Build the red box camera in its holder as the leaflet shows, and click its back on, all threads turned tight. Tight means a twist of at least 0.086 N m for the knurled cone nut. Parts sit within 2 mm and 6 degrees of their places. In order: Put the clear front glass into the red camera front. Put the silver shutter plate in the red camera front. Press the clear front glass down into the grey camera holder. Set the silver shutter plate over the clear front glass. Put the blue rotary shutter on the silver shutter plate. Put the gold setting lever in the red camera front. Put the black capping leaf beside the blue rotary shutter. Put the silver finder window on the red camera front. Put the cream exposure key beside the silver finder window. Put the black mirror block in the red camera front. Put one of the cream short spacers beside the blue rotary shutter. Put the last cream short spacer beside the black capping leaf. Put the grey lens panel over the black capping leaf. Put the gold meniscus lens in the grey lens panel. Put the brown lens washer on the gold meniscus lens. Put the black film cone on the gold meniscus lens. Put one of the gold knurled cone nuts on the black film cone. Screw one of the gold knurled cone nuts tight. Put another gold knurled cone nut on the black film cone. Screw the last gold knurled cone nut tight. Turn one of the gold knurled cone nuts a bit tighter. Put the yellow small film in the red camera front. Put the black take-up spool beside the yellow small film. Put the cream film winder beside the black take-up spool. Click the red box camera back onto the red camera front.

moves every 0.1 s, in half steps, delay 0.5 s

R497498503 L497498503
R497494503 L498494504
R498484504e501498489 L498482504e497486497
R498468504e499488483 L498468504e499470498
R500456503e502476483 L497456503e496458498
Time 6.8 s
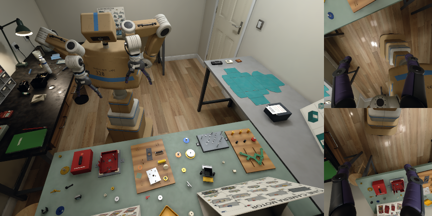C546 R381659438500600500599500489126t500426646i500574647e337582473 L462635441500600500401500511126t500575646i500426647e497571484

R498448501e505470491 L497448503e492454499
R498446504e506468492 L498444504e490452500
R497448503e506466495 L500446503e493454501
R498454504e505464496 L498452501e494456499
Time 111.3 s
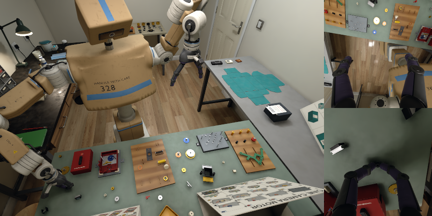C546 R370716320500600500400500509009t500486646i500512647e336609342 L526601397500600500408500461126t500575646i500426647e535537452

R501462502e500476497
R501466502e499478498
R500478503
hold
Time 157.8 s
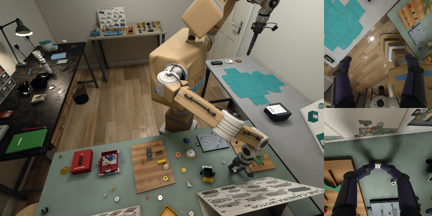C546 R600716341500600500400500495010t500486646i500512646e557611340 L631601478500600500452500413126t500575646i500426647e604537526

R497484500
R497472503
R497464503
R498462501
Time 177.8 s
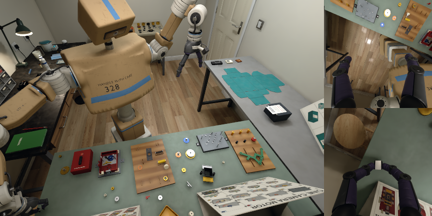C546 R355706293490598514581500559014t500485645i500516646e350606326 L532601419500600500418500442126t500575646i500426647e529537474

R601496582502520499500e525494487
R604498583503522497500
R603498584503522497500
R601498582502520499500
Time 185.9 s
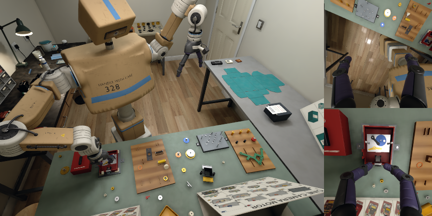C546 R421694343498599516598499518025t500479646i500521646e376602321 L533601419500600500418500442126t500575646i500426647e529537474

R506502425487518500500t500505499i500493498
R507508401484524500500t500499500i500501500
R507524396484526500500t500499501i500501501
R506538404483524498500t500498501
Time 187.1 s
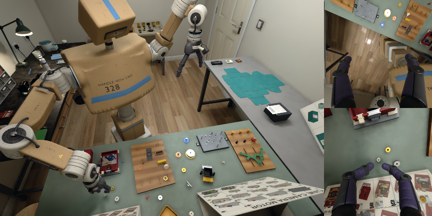C546 R423704310499600501600501493018t500482646i500517647e379606321 L533601419500600500418500442126t500575646i500426647e529537474

R500516503500502500500
R500534503500504500500
R501542502500504500500
R501540502500504500500e521522503
R500532503
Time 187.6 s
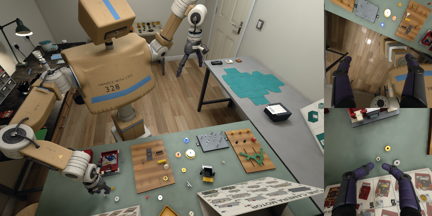C546 R424704310500600500600500492018t500482646i500517647e379606321 L533601419500600500418500442126t500575646i500426647e529537474

R500522503
R498510501
R498502501
hold
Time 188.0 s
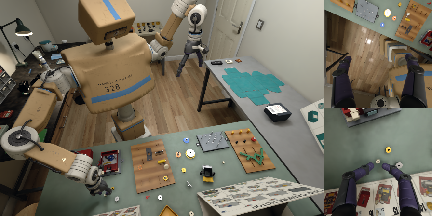C546 R424710310500600500600500490018t500482646i500517647e380610321 L533601419500600500418500442126t500575646i500426647e529537474

hold
Rt500505500i500495500
hold
Rt500505500i500495500
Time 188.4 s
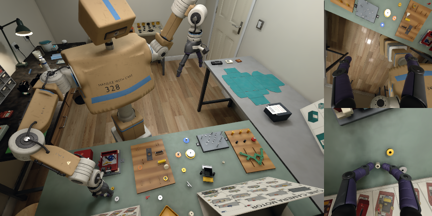C546 R424716310500600500599500489018t500482646i500517647e382613322 L533601419500600500418500442126t500575646i500426647e529537474

Rt500505500i500495500
Rt500502499i500497499
Rt500504498i500493497
Rt500507496i500488494
Rt500509496i500487494
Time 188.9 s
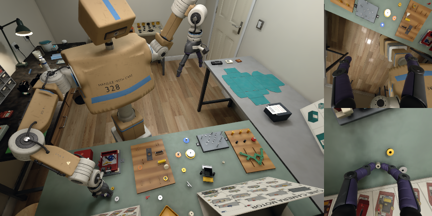C546 R424716310500600500599500489010t500486646i500514647e382613322 L533601419500600500418500442126t500575646i500426647e529537474

hold
hold
R500492503
R500484503
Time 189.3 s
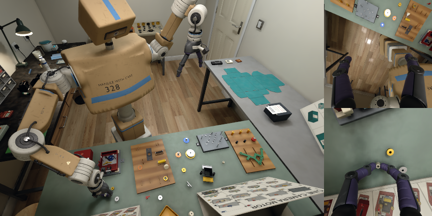C546 R424716310500600500599500489008t500488646i500512647e382613322 L533601419500600500418500442126t500575646i500426647e529537474

R500474503
R498464501
R498462501
R500466503
R500480503
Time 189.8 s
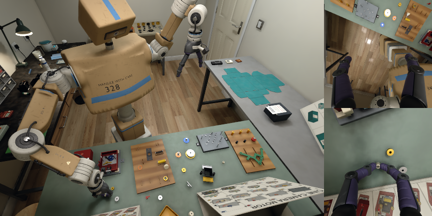C546 R424716310500600500599500489006t500488646i500511646e382613322 L533601419500600500418500442126t500575646i500426647e529537474

R498492501
hold
hold
R500474513500488500500
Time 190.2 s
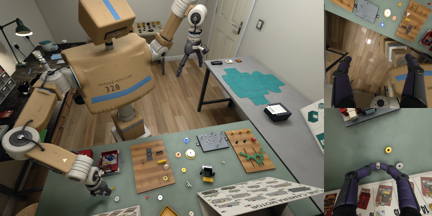C546 R424710310500600500599500489006t500488646i500511646e380609321 L533601419500600500418500442126t500575646i500426647e529537474

R502452527500472500500
R504442549500448500500
R503444567500428500500e500460497
R502462578501416502500e510468500
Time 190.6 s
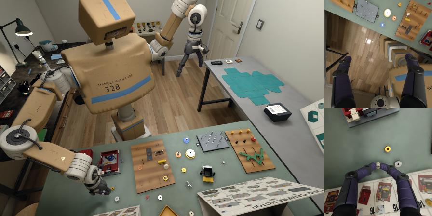C546 R424707310500600500599500489006t500488646i500511646e380608321 L533601419500600500418500442126t500575646i500426647e529537474

R502484581501414502500
R504496580501412502500
R503498583501410502500
R505498584501410502500
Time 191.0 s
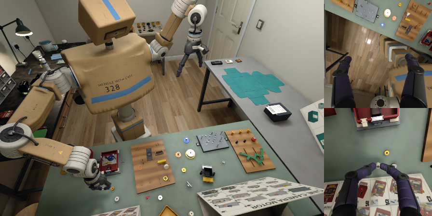C546 R424700315500600500600500509006t500488646i500511646e378604321 L532601419500600500418500442126t500575646i500426647e529537474

R503498583503412500500e545498504
R504498580503414500500e546498506
R503498576502416499500e550502511
R502498566500430500500
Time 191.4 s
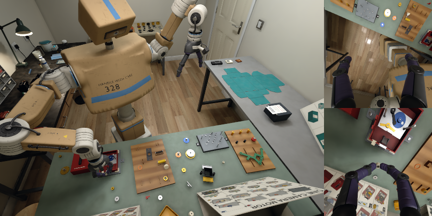C546 R425695331500600500575500566006t500488646i500511646e380599321 L533601419500600500418500442126t500575646i500426647e529536474

R500498547500452500500
R500498526503474500500
R499498508
R498498501500500500500
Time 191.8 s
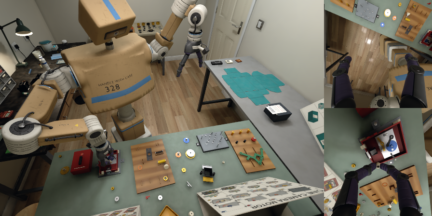C546 R426695349500600500519500598006t500488646i500511646e389599322 L533601419500600500418500442126t500575646i500426647e529537474

hold
hold
R498506501
R497512500
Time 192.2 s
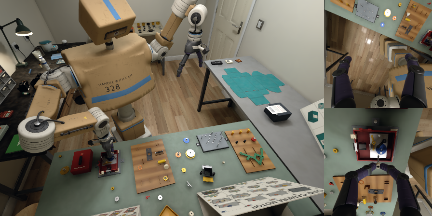C546 R427695359500600500481500598006t500488646i500511646e397600323 L533601419500600500418500442126t500575646i500426647e529537474

R497512500
R498508501
R498504501
hold
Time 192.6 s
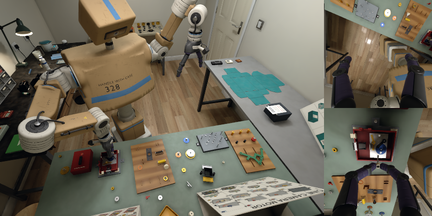C546 R427695359500600500481500598006t500488646i500511646e397600323 L533601419500600500418500442126t500575646i500426647e529537474

hold
hold
R497504503
R497510503
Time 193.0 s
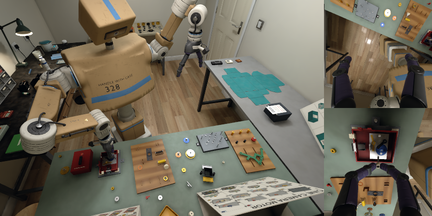C546 R427698358500600500481500598006t500488646i500511646e397602323 L533601419500600500418500442126t500575646i500426647e529537474

R498512501
R498508501
hold
hold
hold
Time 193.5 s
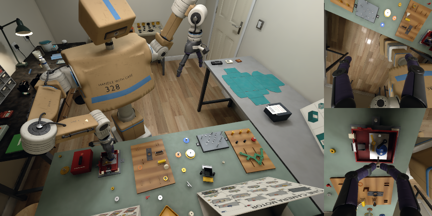C546 R427699358500600500481500598006t500488646i500511646e397603323 L533601419500600500418500442126t500575646i500426647e529537474

R498514501
R498530501
R498538501
R498536501
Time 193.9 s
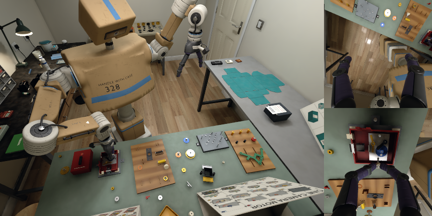C546 R427701358500600500481500598006t500488646i500511646e397605323 L533601419500600500418500442126t500575646i500426647e529537474

R498530501
R498520501
R498510501
hold
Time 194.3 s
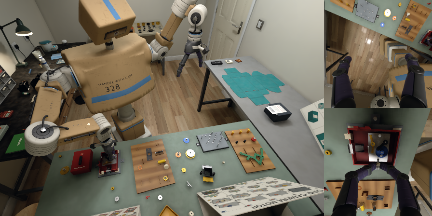C546 R427704359500600500481500598006t500488646i500511646e397607324 L533601419500600500418500442126t500575646i500426647e529537474

hold
hold
Rt500504499i500494498
Rt500499500i500499500
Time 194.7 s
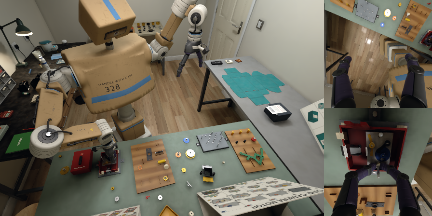C546 R427711358500600500481500598006t500488646i500511646e397613324 L533601419500600500418500442126t500575646i500426647e529537474

Rt500498500i500502500
Rt500496500i500504500
hold
hold
hold
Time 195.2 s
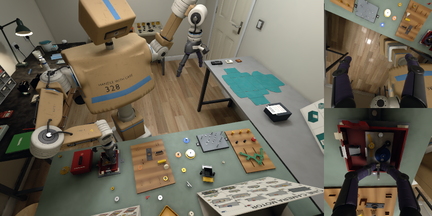C546 R427712358500600500481500598006t500488646i500511646e397613324 L533601419500600500418500442126t500575646i500426647e529537474

Ri500501500
hold
Rt500499500
hold
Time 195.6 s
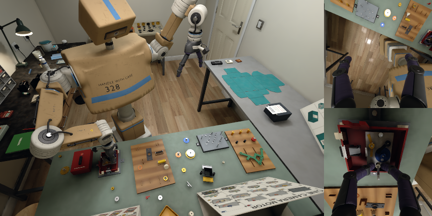C546 R427712358500600500481500598014t500484646i500515646e397613324 L533601419500600500418500442126t500575646i500426647e529537474

hold
R498484501
R498466501
R500442503e503454495
R500428503e505442496
R498432501e500446497
R498446501e499454496
R498470501e499474498
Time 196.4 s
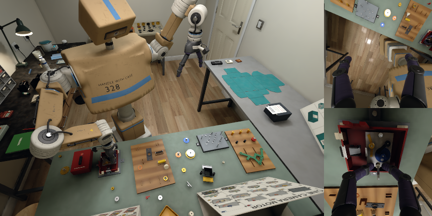C546 R427711358500600500481500598017t500483646i500516647e397613324 L533601419500600500418500442126t500575646i500426647e529537474

R498488501
hold
hold
hold
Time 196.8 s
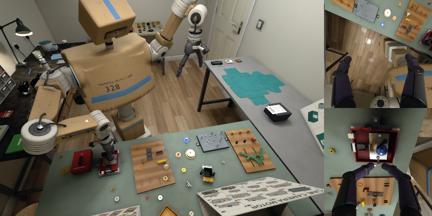C546 R427698358500600500481500598017t500483646i500516647e397602323 L533601419500600500418500442126t500575646i500426647e529536474

B502503501
B506510503
B510519505
B514526507
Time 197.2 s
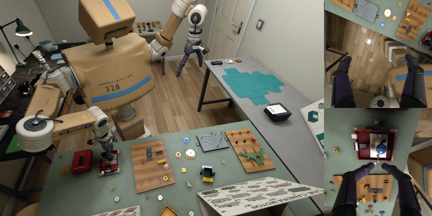C546 R427694358500600500481500598017t500483646i500516647e397598323 L533601419500600500418500442126t500575646i500426647e529537474

B519534509
B522540511
B525547513
B527551514
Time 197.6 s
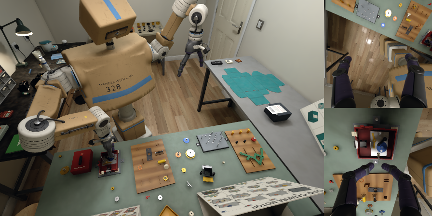C546 R429694358500600500480500598017t500483646i500516647e399599323 L535601419500600500419500442126t500575646i500426647e531537475

B530555515
B532559516
B533561517
B535564518
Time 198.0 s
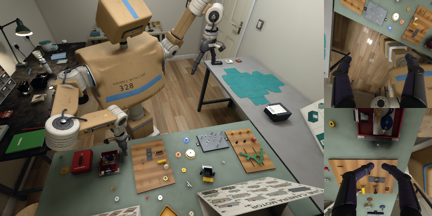C546 R450694361500600500477500597017t500483646i500516647e418599324 L553601425500600500420500439126t500575646i500426647e545537479

B534563518
B534564518
B533560517
B532560516
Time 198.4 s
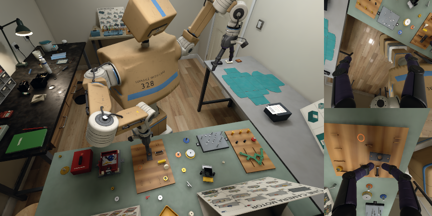C546 R480694365500600500473500596017t500483646i500516647e448599327 L580601434500600500423500436126t500575646i500426647e569537487

B529554515
B528551514
B524544512
B521539511
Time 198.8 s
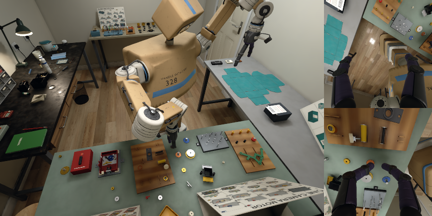C546 R514694372500600500468500595017t500483646i500516647e484599332 L611601446500600500427500432126t500575646i500426647e596537499

B517532509
B514525507
B509516504
B505508502
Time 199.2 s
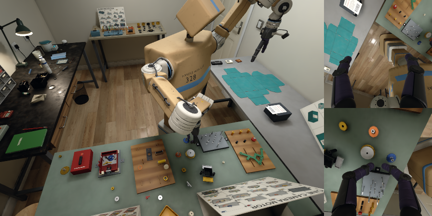C546 R542694379500600500464500593017t500483646i500516647e516599338 L636601457500600500430500429126t500575646i500426647e620537509

hold
hold
hold
hold
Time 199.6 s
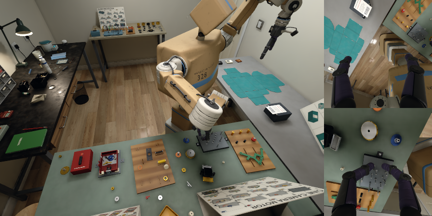C546 R558694383499600500462500592017t500483646i500516647e534599342 L650601464500600500431500427126t500575646i500426647e634537516

hold
hold
hold
R499498498500502500500i500501500
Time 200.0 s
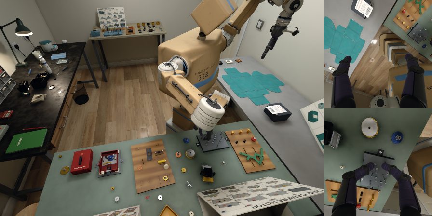C546 R559694383500600500462500592017t500483646i500516647e537599343 L650601464500600500432500427126t500575646i500426647e636536517

R508498491500518500500
R519498482500538500500
R531500469500560500500
R538502458499576498500
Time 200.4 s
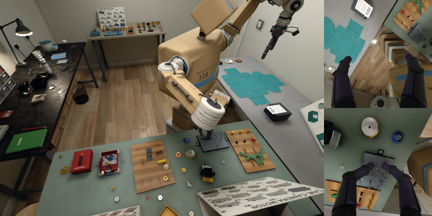C546 R559694383500600500462500592017t500483646i500516647e537599343 L651601464500600500432500427126t500575646i500426647e636537517

R543502454499584498500
R544500453499584498500
R544500453500584500500e504500502
R543500454499584498500
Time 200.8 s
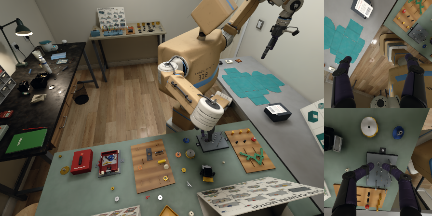C546 R562694381499600500479499598018t500483646i500517647e536599343 L651601464500600500432500427126t500575646i500426647e636537517

R544504453499584498500
R546512455499584498500
R543526454499584498500
R541532456499582498500
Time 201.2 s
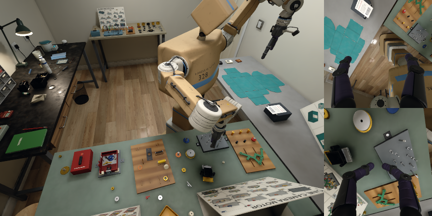C546 R571695371500600500539500592018t500483646i500517647e535600342 L651601464500600500432500427126t500575646i500426647e636537517

R533532465499566498500
R524524475499546498500
R511512488499524498500
hold
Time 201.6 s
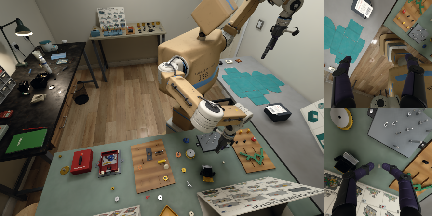C546 R581697361500600501585500553018t500483646i500517647e537602343 L651601464500600500432500427126t500575646i500426647e636537517

hold
R497498503499500498500
R498498501
hold
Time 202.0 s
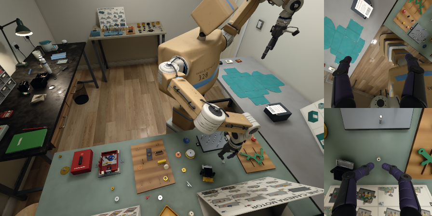C546 R588704353500600501599500512018t500483646i500517647e541608346 L651601464500600500432500427126t500575646i500426647e636537517

R498500501
R497516503500498500500
R497534503500496500500
R498540501500496500500
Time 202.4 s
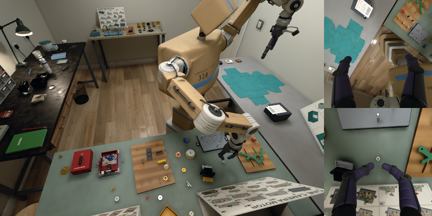C546 R588704354500600500599500511018t500483646i500517647e541609346 L651601464500600500432500427126t500575646i500426647e636537517

R498540501500496500500
R498532501e512516511
R497522500
R499510498
hold
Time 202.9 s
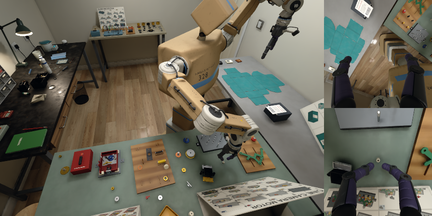C546 R588708354500600500599500512018t500483646i500517647e542611347 L651601464500600500432500427126t500575646i500426647e636537517

R497498503
hold
Rt500505500i500495500
hold
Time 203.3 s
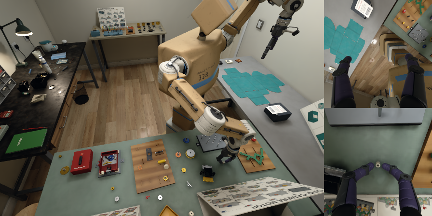C546 R588715353500600500599500514018t500483646i500517647e543615349 L651601464500600500432500427126t500575646i500426647e636537517

Rt500505500i500495500
Rt500505500i500495500
Rt500502499i500498499
Rt500504498i500493497
